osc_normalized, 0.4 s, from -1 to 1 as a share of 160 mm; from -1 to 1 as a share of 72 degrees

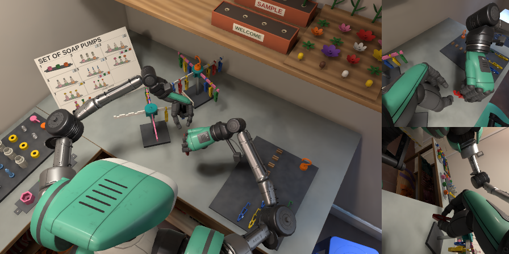R 468 -18 175, 14 48 -86, -71 66 25, 2, tips 16 34 124, 16 59 125, 6 45 63, -10 43 56, -22 41 51. L 519 17 247, -49 -26 -83, -73 64 23, 9, tips 15 -30 125, 15 -64 125, 6 -43 74, -10 -40 66, -21 -39 59. Base. Camera -103 -246 1181, 54 20 -82, 35 -94 0

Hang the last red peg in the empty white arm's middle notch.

[0.012, 0.015, 0.009, 0.006, -0.016, 0.011, 1.00, -0.004, -0.029, 0.011, -0.008, 0.025, 0.012, 0.000, -0.003, 0.013, 0.001, -0.007, 0.011, 0.000, 0.000, 0.000, -0.006, -0.003, -0.008, 0.000, 0.001, -0.002, 0.82, 0.000, 0.000, 0.000, 0.000, 0.000, 0.000, 0.000, 0.000, 0.000, 0.000, 0.000, 0.000, 0.000, 0.000, 0.000, 0.000, 0.000, 0.000]
